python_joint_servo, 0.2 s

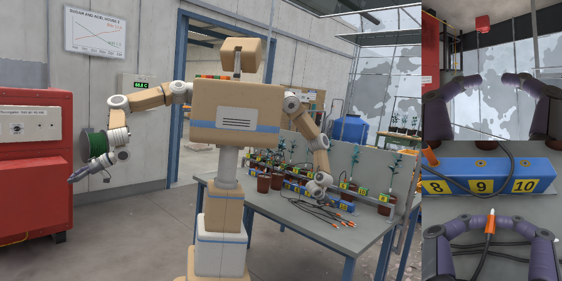R joints 17 49 -148 70 55 -76 -118, 75 -623 26, 46 -68 -57, -83 -56 -1, 7, tips 0 -13 128, 0 11 129. L joints -47 68 -100 89 70 -74 78, -276 680 212, -18 84 -51, -98 -21 0, 25, tips 0 21 130, 0 -20 131. Torso joints 679. Base. Camera -1372 210 625, 98 -8 -18, -6 -99 9
right.servo_j([0.288, 0.848, -2.577, 1.213, 0.956, -1.324, -2.064])
right.gripper.move(0.007)
right.move_thumb(0.000, -0.013, 0.128)
right.move_index(0.000, 0.011, 0.129)
left.servo_j([-0.823, 1.178, -1.753, 1.546, 1.216, -1.286, 1.367])
left.gripper.move(0.025)
left.move_thumb(0.000, 0.021, 0.130)
left.move_index(0.000, -0.020, 0.131)
torso.move(0.679)
base.move(0.000, 0.000, 0.000)

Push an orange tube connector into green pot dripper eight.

right.servo_j([0.310, 0.852, -2.578, 1.221, 0.956, -1.313, -2.086])
right.gripper.move(0.000)
right.move_thumb(0.000, -0.005, 0.124)
right.move_index(0.000, -0.003, 0.120)
left.move_thumb(0.000, 0.021, 0.131)
left.move_index(0.000, -0.021, 0.131)
base.move(0.000, 0.000, -0.017)
